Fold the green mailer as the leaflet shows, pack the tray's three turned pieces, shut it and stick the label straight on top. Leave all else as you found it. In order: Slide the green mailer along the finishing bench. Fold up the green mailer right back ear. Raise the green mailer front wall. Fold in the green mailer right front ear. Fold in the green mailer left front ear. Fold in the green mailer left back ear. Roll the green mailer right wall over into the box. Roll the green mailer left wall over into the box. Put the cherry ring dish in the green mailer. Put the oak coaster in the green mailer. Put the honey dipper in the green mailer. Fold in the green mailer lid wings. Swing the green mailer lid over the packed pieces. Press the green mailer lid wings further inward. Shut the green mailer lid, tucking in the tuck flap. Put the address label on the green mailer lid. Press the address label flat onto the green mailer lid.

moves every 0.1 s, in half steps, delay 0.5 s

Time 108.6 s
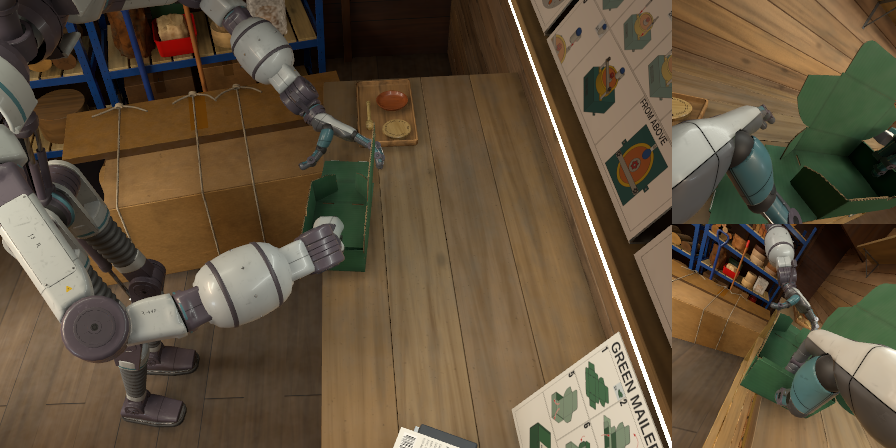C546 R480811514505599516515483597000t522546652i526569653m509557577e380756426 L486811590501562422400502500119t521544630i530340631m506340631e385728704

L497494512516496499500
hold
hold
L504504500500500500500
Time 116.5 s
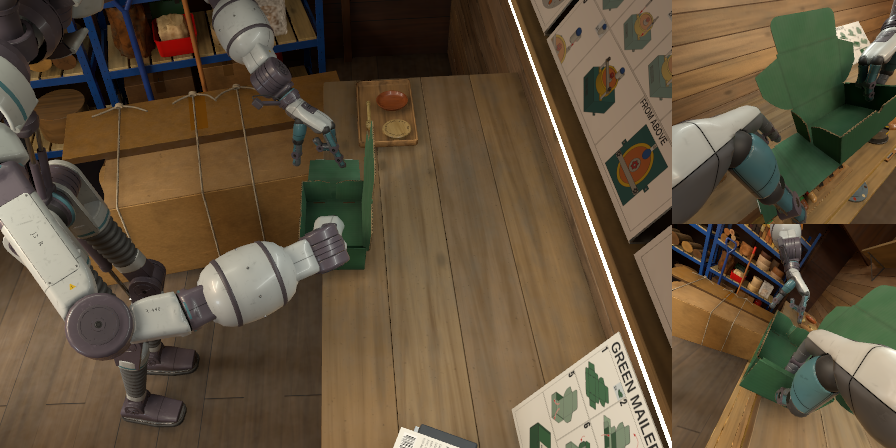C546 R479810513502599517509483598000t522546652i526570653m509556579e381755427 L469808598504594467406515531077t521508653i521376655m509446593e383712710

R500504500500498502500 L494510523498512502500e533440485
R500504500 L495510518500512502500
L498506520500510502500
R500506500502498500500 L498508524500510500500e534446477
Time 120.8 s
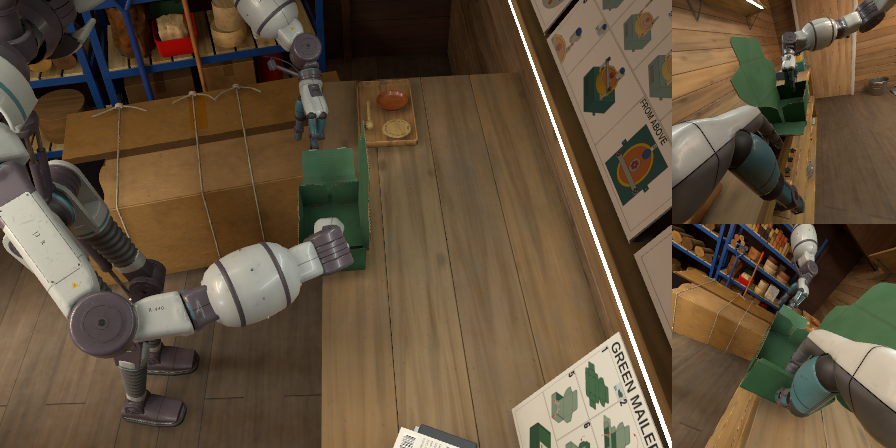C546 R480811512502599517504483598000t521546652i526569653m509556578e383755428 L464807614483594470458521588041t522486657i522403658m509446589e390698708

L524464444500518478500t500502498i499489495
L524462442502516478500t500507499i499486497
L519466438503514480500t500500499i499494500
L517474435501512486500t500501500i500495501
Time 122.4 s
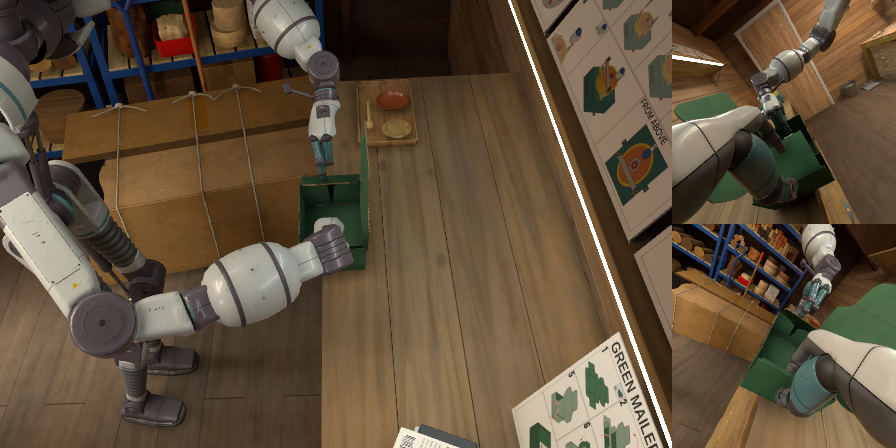C546 R480811513502599517504483598000t522546652i526569653m509556578e383755428 L476798573503592462493538592010t523463650i524420652m509446589e409705691

L499538488t497513503i500502500
L501542486492500501500t497510502i500502500
L501542482492500501500t498508503
L500544478492500499500t498507503i501504500
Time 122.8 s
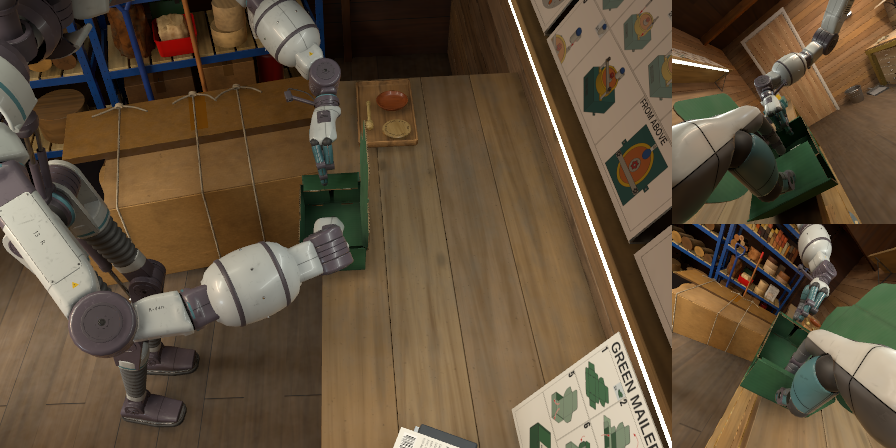C546 R479811513502599517504483598000t522546652i526569653m509556578e383755428 L476798571504590456493544590018t524465651i522408655m509446591e408711690

L500544476t498504502i501506499m500500499
L500544474496500498500t498496500i502517496m500500496
L500542474498500500500t499495500i503520495
R502508502502498502500 L500536474504500500500t500492499i504523493m500500496
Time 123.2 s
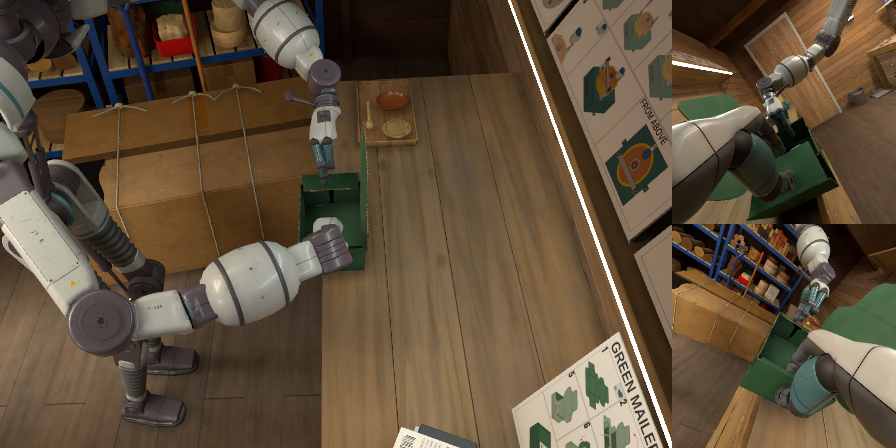C546 R479811513502599517504483598000t521546652i526569653m509556578e383755428 L476799571503589455493546589015t524463650i522410655m509445593e407713690

L501528484510500499500t500497502i503517495m500500496
L499530488520500500500i502515495m500500496
L499534488528500500500m500500496
L499540488532500502500t499501503i502513497m500500496
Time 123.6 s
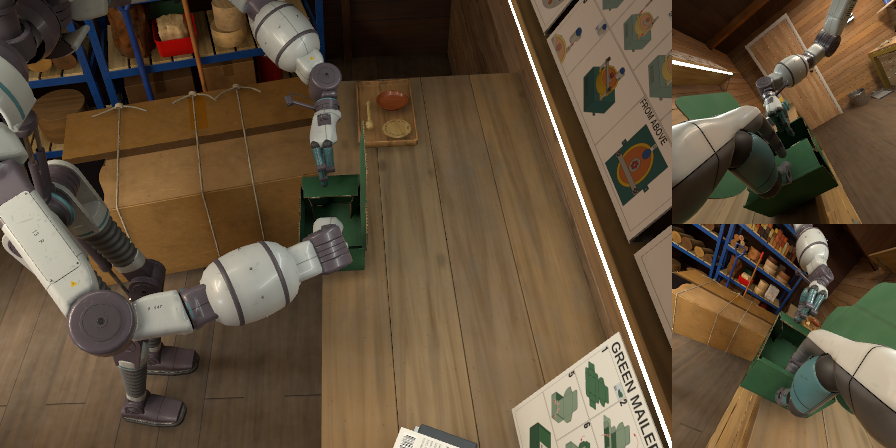C546 R479811513502599517504483598000t521546652i526569653m509556578e383755428 L476802568503589454493546589000t525442643i525427651m509445589e408716689

L499546490534500501500t498506504i501508499m500500496
L499552492536500503500t498509505i501504500m500500496
L500558494540500503500t497512505i499500501m500499497
L500566498538500503500t497514506i499497502
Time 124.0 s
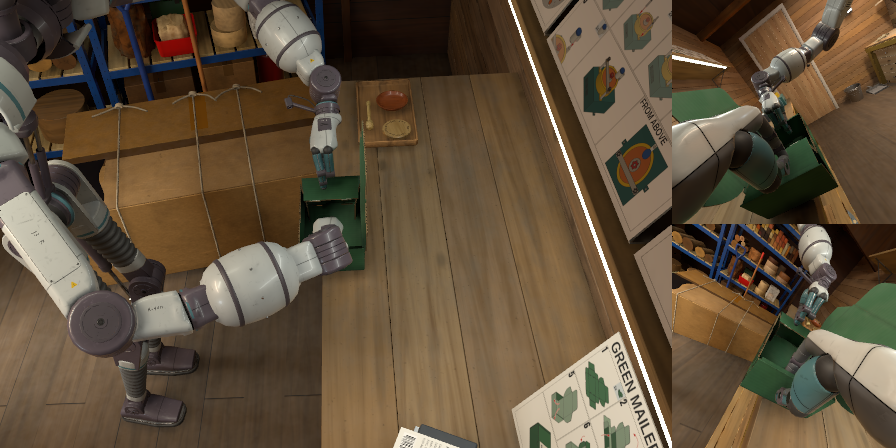C546 R479811513502599517504483598000t522546652i526569653m509556578e383755428 L476802567503593463493537593000t525441644i525429651m509445584e413708686

L498572504536500501500t497514506i499495503
L499580510532500502500t497515506i499492504m500500502
R510506499500500502500 L510508503494500500500t497517506i498489505m500501509
L508508505486500501500t496518506i497487505m500501507
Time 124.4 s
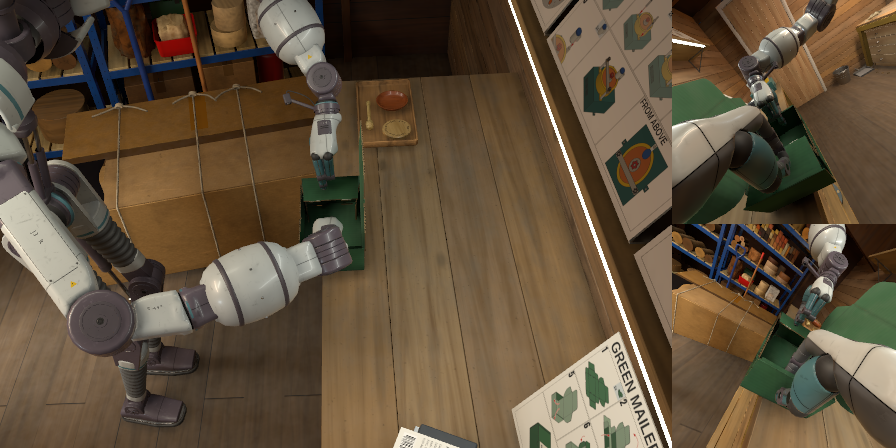C546 R479811513502598517504483598000t521546652i526569653m509556578e383755428 L477801566501598483492517598000t525444646i525431650m509445579e422690676

Lt498517505i498487504m499501510
R510506501 Lt497519505i498491502
Lt496521505i499492502m500501504
Lt495521504i499494501m500499502
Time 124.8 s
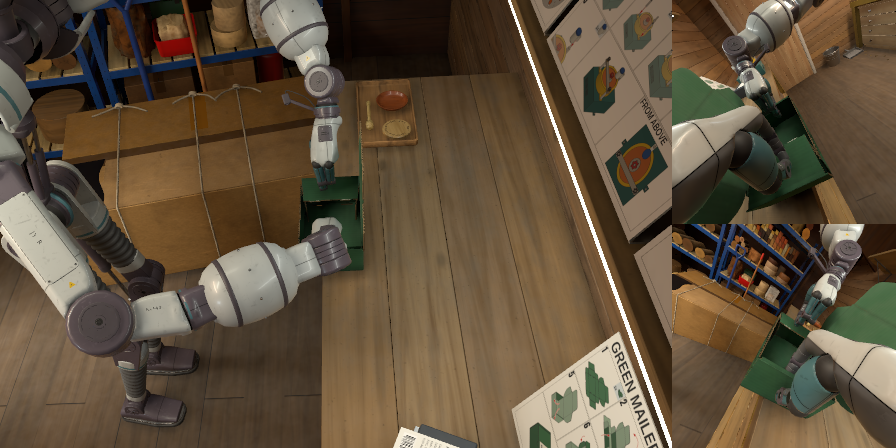C546 R478811512501598518504482598000t522547652i526570653m509557578e383756429 L476800565499600490492510599000t523451649i524426653m509445584e427680667

Lt494520504
R502506500500500502500 Lt494519503
Lt493518503i499499501
hold
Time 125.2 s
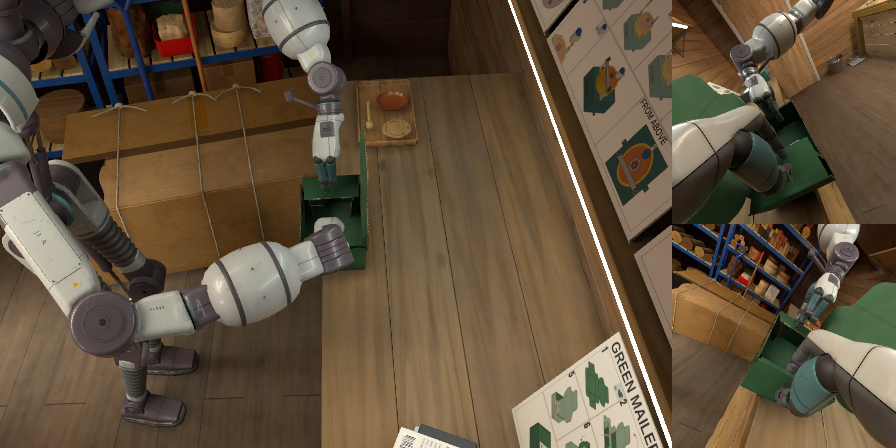C546 R480811513502598517504483598000t522547652i526570653m509556579e383755428 L478799565500599490492510599006t525458652i523417655m508446592e425682670

Li499500500
L500520506504500500500t495513500i499497499
L498510506512500499500t496512500
L498502506520500501500t497508500
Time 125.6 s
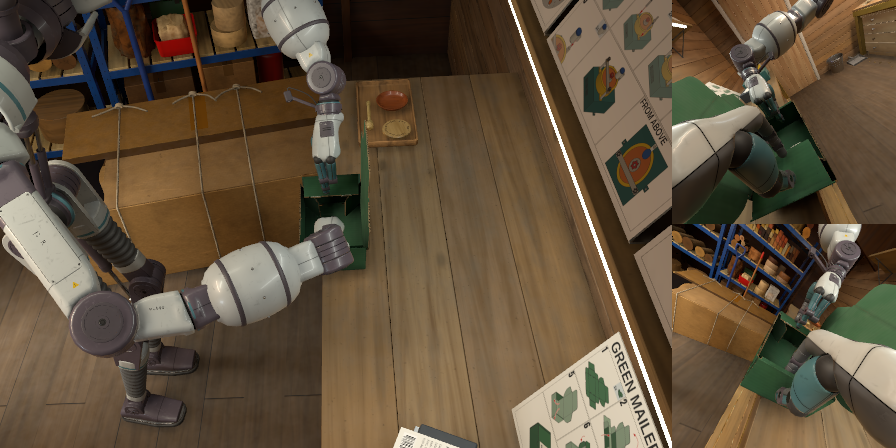C546 R480811513502599517503483599000t522547652i526570653m509556579e383755428 L478798565500600490492510599015t522466654i523417655m508445593e425681670

L498498504526500500500t501500499i499498500e520434440
L500500502524500502500t503495499i499496500
L498502504520500502500t504494499e513466455
L498506506514500501500t503497500i499494500
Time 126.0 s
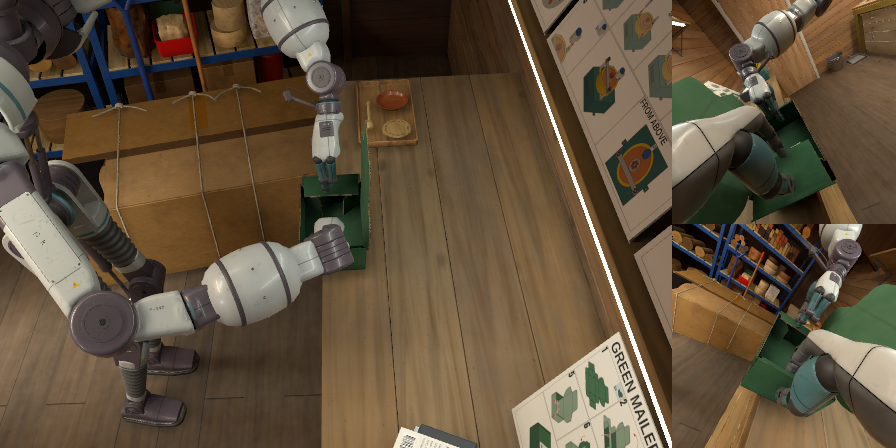C546 R480811513502599517504483599000t522547652i526570653m509556579e383755428 L477798566501600495492505600029t517479654i522414655m508445593e426678668

L499506508t501500500i499494500e501496492
L499508508t500502500i499494500e499512510
L499510512498500502500t500503500i499493500
L499510510496500500500
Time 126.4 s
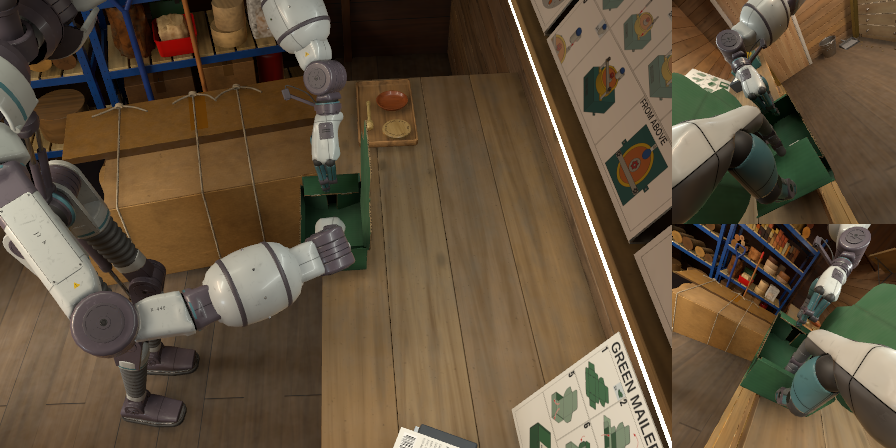C546 R480811513502599517504483598000t522547652i526570653m509556579e383755428 L478796567500600509492491599026t521474653i522411655m508445593e429667658

L499510510496500500500t500504500i499493500e492528527
L501510508496500500500e490530529
L501510510496500500500t500506500i499493500e490532529
L501510510496500500500t500503500i499495500e490530529
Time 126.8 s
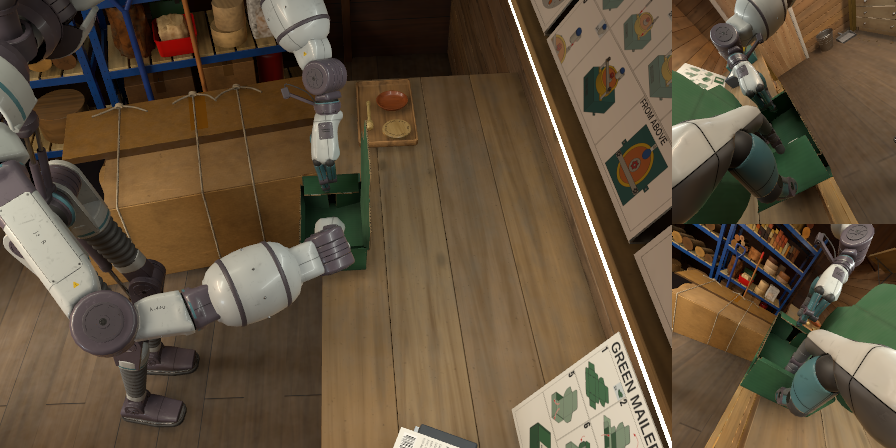C546 R480811513502599517504483598000t522547652i526570653m509556579e383755428 L477796568500600510492490599030t521476654i521405654m508445593e429667659

L499510510494500500500t500505500i499493500e488530529
L499510510490500501500t501502500i500495500
R498506500 L501512510486500499500t500505500i500492500
L499514512480500499500t500505500i500493500
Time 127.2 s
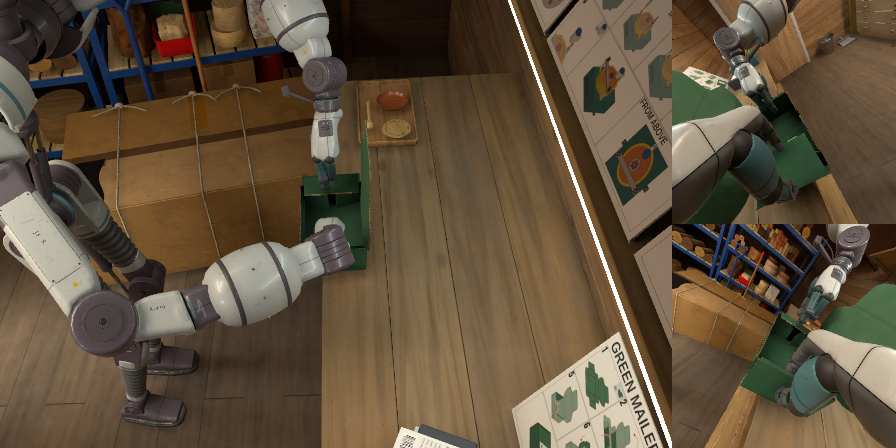C546 R480811513502599517504483598000t522547652i526570653m509556579e383755428 L477797570501600506492494600038t521481654i521400654m508445593e427673665

L499516512476500498500
L499518512472500498500
L501518508468500498500i501499500
L500520506464500499500i501501500
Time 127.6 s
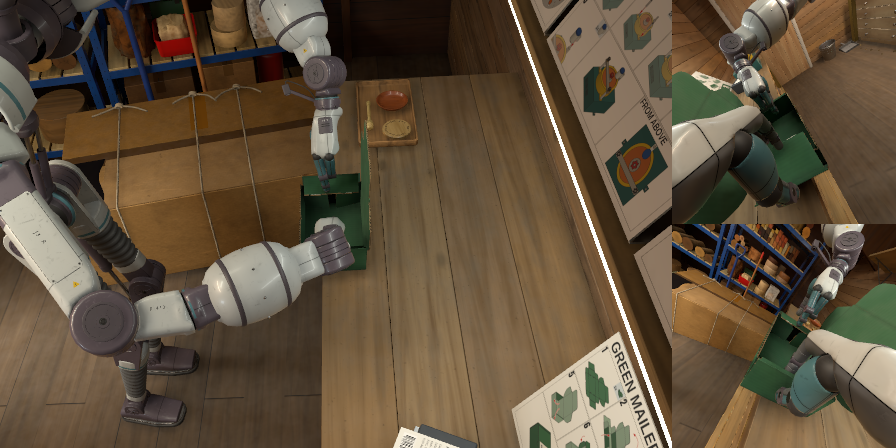C546 R480811513502599517504483598000t522547652i526570653m509556579e383755428 L477797571501600500493500600043t521484654i521396654m508445593e423680672

L500520506464500497500i501502500
L500518506464498497500i500502500
L500516504466500497500i500503500
L502514504472500498500i500503500
